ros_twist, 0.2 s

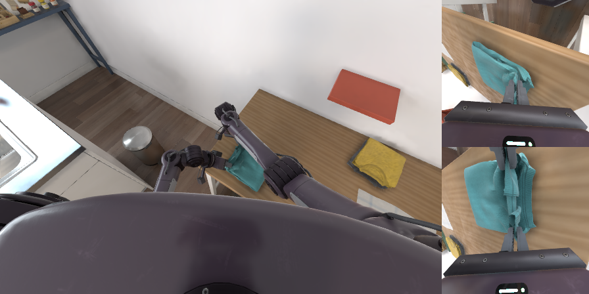R 500 -60 43, -25 -47 -85, 40 75 -53, 6. L 387 0 45, 19 -63 -75, 40 75 -53, 5. Base. Camera 119 7 728, 46 5 -88, 10 -99 0

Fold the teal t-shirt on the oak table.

right_twist: {linear: {x: 0.006, y: 0.005, z: -0.014}, angular: {x: -0.10, y: 0.02, z: 0.00}}
right_gripper: {position: 0.004}
left_twist: {linear: {x: 0.004, y: 0.009, z: -0.027}, angular: {x: -0.17, y: 0.06, z: 0.00}}
left_gripper: {position: 0.000}
cmd_vel: {linear: {x: 0.000, y: 0.000}, angular: {z: 0.00}}
